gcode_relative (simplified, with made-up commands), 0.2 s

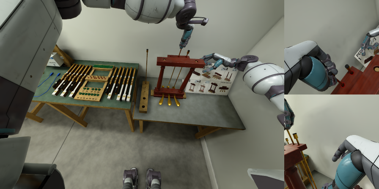R 802 -454 317, -6 79 -61, 92 29 28, 47, tips 22 12 153, 21 104 154, 9 54 93. L 801 -243 479, 9 -6 -99, -87 48 -11, 0, tips 22 -47 153, 34 -69 155, 9 -67 154. Base. Camera 156 3 789, 59 2 -81, 3 -100 0

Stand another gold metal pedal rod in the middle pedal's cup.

T1 G91 G1 X0.0 Y0.0 Z0.0 A0.0 B0.0 C0.0 S47.5
T2 G91 G1 X-0.1 Y1.0 Z-12.3 A0.0 B0.0 C0.0 S0.0
